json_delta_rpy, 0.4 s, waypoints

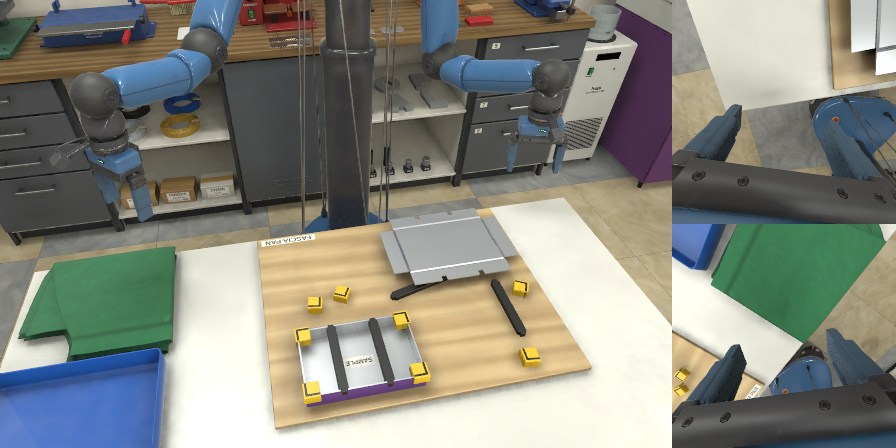R 657 -409 229, 10 -2 -99, -52 -85 -3, 94. L 373 465 132, 7 6 -100, -13 -99 -7, 94. Base. Camera 1363 46 840, -73 -5 -68, -5 100 -2

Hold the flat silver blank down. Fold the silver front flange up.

{"right": {"position": {"x": 0.7, "y": 1.2, "z": -0.1}, "rotation": {"roll": -0.1, "pitch": 0.1, "yaw": 0.0}}, "left": {"position": {"x": 0.5, "y": 1.2, "z": -0.7}, "rotation": {"roll": -0.1, "pitch": 0.1, "yaw": 0.0}}, "base": {"forward": 54.9, "left": 70.7, "turn_left": 1.9}}
